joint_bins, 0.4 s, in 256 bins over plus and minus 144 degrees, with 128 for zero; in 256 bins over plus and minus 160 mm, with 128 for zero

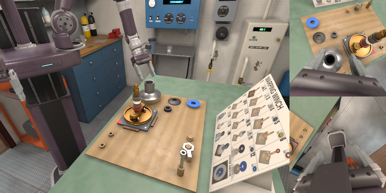R joints -23 12 17 121 0 30 23, 343 -67 292, 0 0 -100, 0 -100 0, 94. L joints 86 24 50 94 84 35 20, 212 517 172, 58 6 -81, 11 -99 1, 73. Torso joints 915. Base. Camera 910 112 548, -74 41 -53, 50 87 -3

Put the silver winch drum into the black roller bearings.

128 128 128 128 128 128 128 255 130 132 127 125 126 128 128 197 128 128 128 128
